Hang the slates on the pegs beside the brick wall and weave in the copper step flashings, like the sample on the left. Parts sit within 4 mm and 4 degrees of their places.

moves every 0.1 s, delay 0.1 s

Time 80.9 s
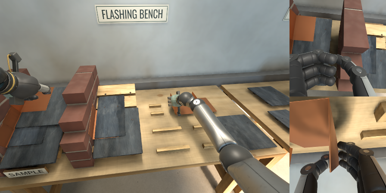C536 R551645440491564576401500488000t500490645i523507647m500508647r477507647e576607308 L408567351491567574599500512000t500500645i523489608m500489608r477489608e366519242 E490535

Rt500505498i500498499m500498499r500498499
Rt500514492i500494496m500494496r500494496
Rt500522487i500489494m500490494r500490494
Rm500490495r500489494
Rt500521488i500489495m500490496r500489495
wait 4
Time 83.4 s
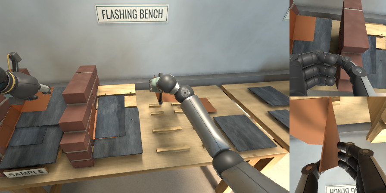C536 R512598415490552585401499488000t500492644i523507646m500506646r477505645e570611306 L408567351491567574599500512000t500500645i523489608m500489608r477489608e367519242 E490535

R457496476504500500500
R456499476504500500500
R455500476504500500500
R455501476504500500500
R454501475504500500500
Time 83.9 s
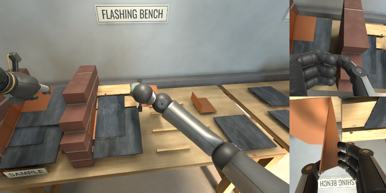C536 R488597402489545589401500488000t500492644i523507646m500506646r477505645e569602313 L408567351491567574599500512000t500500645i523489608m500489608r477489608e367519242 E490535

R454501475504499500500
R455501475504499500500
R456502477504500500500r500492497
R458503480503500500500
R462506485
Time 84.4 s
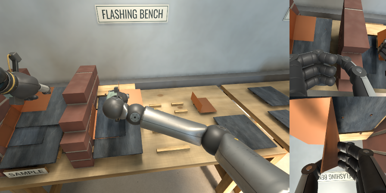C536 R463599390489538592401500488000t500492644i523507646m500506646r477505645e555591320 L408567351491567574599500512000t500500645i523489608m500489608r477489608e367519242 E490535

R470508491501500500500
R484505496
hold
hold
hold
